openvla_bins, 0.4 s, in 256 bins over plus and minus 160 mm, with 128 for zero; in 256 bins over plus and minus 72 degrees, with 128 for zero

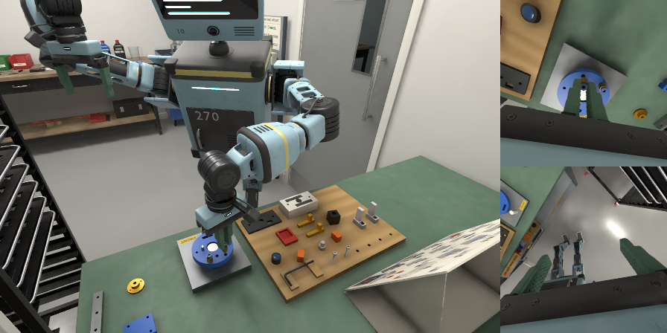R -427 -201 692, 0 85 53, -98 -10 17, 110. L -64 186 645, 0 85 53, -76 35 -55, 11. Base. Camera 603, 0 -85 -53

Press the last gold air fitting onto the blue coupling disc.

128 128 128 128 128 128 255 128 133 131 128 127 128 0 128 128 128
